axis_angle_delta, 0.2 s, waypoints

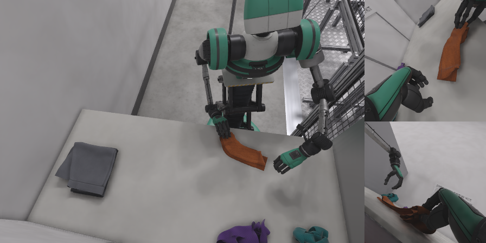R 327 -153 887, 90 23 -36, 35 8 93, 3, tips 16 34 124, 22 53 126, 5 51 128, -13 47 121, -27 49 109. L 527 74 929, 12 -3 -99, -23 97 -6, 34, tips 15 -22 124, 21 -71 125, 4 -71 125, -13 -72 122, -28 -74 109. Base. Camera 818 -356 1950, -49 -4 -87, 5 100 -8

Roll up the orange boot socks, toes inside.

right position: -0.8 -0.2 -0.6; rotation: -0.30 0.95 0.01 4.9; gripper: 0.0; thumb: 0.4 3.8 -2.0; index: -0.4 -2.6 -1.3; middle: 0.0 -1.5 -0.9; ring: 0.0 0.0 0.0; little: 0.0 0.1 0.0
left position: 0.0 0.0 0.0; gripper: 3.5; thumb: 0.0 0.0 0.0; index: 0.0 0.0 0.0; middle: 0.0 -0.1 0.0; ring: 0.0 0.0 0.0; little: 0.0 0.0 0.0
base: 0.0 0.0 0.0
